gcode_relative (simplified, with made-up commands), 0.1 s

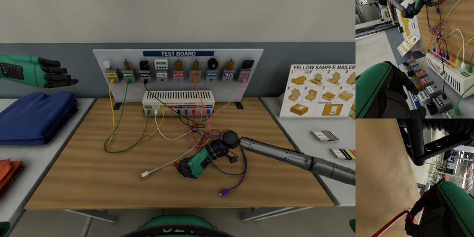R 325 -12 59, 34 74 -58, -93 37 -6, 3, tips 15 34 124, 16 60 125, 6 45 63, -10 42 56, -22 41 51. L 491 358 349, 83 -27 -49, 34 94 6, 12, tips 16 -28 124, 15 -65 126, 6 -43 74, -10 -40 66, -21 -39 59. Base. Head 0 43. Camera 109 0 566, 69 0 -73, 0 -100 0

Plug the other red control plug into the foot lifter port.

T1 G91 G1 X7.4 Y0.4 Z8.0 A0.0 B0.0 C-1.7 S0.0
T1 M100 (thumb) 1.0 8.0 -5.0
T1 M100 (index) 1.6 -7.5 -5.5
T2 G91 G1 X0.0 Y0.0 Z0.0 A0.0 B0.0 C0.0 S11.7
